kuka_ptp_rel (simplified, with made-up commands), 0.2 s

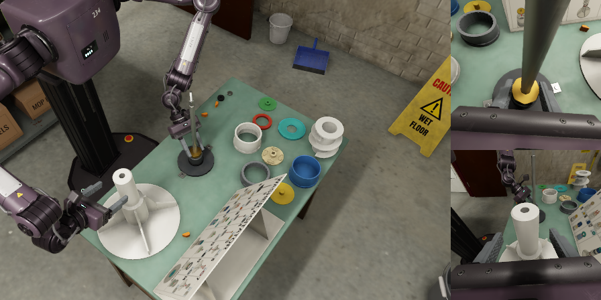R joints 119 75 -138 80 -61 75 -169, 443 -361 977, 0 91 -42, 100 0 0, 81. L joints 85 24 -132 107 -8 -47 119, 488 1 773, 63 -32 -71, -45 -89 0, 44. Torso joints 699. Base. Camera 953 -664 1915, -26 52 -82, 88 48 2

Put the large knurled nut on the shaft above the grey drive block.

R: PTP_REL {A1 -0.36, A2 -0.18, A3 0.02, A4 -0.22, A5 0.40, A6 0.15, A7 0.13}
L: PTP_REL {A1 -1.04, A2 6.97, A3 0.70, A4 -2.32, A5 6.26, A6 18.77, A7 -22.23}
L: GRIP(41.6)
SET_torso({t1 1.0})
